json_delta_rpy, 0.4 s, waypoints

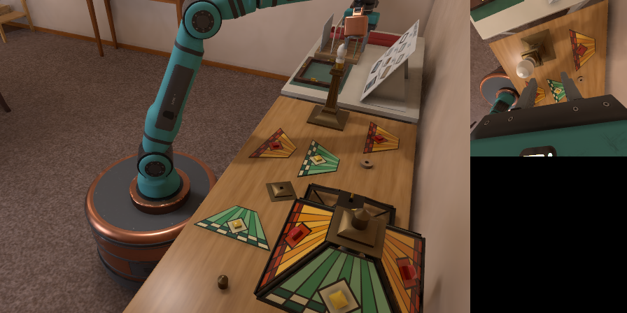R 535 588 329, 0 0 -100, 97 26 0, 47. Base. Camera 1061 -620 809, -53 58 -62, 74 68 1

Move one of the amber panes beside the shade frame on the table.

{"arm": {"position": {"x": 110.6, "y": 4.7, "z": -141.7}, "rotation": {"roll": 0.1, "pitch": -0.3, "yaw": -24.7}}, "base": {"forward": 0.0, "left": 0.1, "turn_left": 0.0}}
